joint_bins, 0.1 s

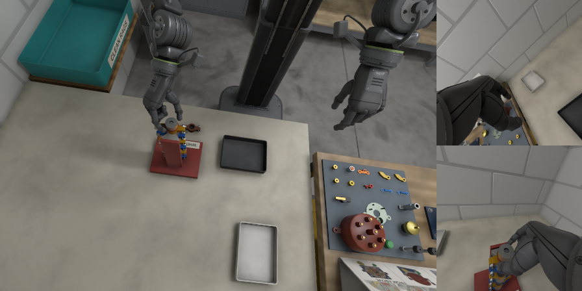R joints 40 71 -55 105 36 -47 98, 563 -360 252, 32 38 -87, 77 -64 0, 23, tips 12 15 105, 12 64 106, 6 37 59, -9 35 52, -18 34 48. L joints 115 15 -120 102 69 -62 96, 543 1 360, 0 0 -100, -100 0 0, 26, tips 12 -13 105, 13 -65 105, 5 -37 62, -9 -34 56, -18 -33 50. Torso joints 859. Base. Camera 823 -266 748, -40 5 -91, -11 99 11

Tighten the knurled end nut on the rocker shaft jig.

121 131 131 127 124 143 138 75 128 128 128 128 128 128 128 128 128 128 128 129 128 128 128 128 128 128 128 128 128 128 81 128 128 128 128 128 128 128 128 128 128 128 128 128 128 128 128 128 128 128
